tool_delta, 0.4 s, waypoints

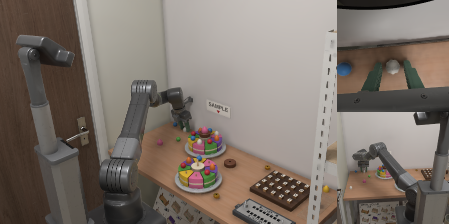R 28 983 1928, 18 97 16, 66 0 -75, 39. Base. Camera 999, -3 41 91, 100 7 0

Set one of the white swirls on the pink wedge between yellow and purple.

R500500500499500500461 B500500500
